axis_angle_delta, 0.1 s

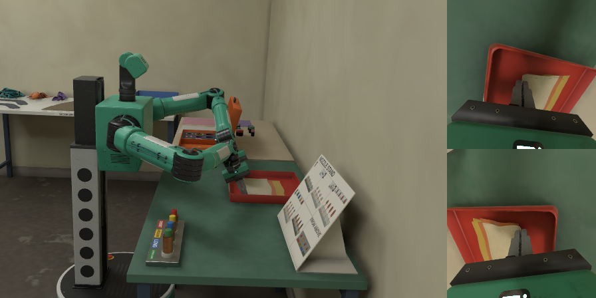R 590 -189 28, 42 -1 -91, -91 -10 -41, 2. L 592 26 30, 42 -1 -91, 90 10 42, 2. Base. Camera 433 -2031 713, 3 97 -26, 100 -2 5

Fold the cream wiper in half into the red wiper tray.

right position: 0.0 0.0 0.1; gripper: 2.4
left position: 0.0 0.0 0.0; gripper: 2.4
base: 0.0 0.0 0.0
